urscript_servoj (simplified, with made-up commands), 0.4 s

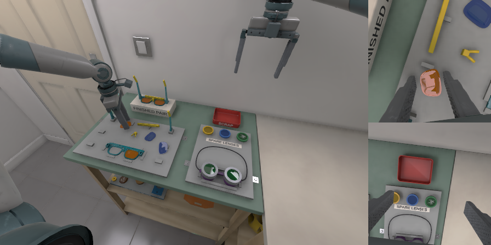R joints 114 10 -101 57 -67 97 -134, 722 -65 267, 0 0 -100, 0 -100 0, 128. L joints -49 122 27 105 109 -54 -31, 556 442 18, 5 -11 -99, -87 -50 1, 50. Torso joints 662. Base. Camera 135 27 520, 69 21 -69, 30 -96 0
right: servoj([1.9852, 0.1790, -1.7611, 0.9901, -1.1711, 1.7008, -2.3438])
right: rq_move(0)
left: servoj([-0.8608, 2.1272, 0.4706, 1.8335, 1.9093, -0.9493, -0.5444])
left: rq_move(156)
set_torso([0.662])
set_base([0.000, 0.000, 0.0000])

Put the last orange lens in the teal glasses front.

left: servoj([-0.8653, 2.1283, 0.4706, 1.8343, 1.9079, -0.9443, -0.5427])
left: rq_move(190)
set_base([0.000, 0.000, -0.0005])
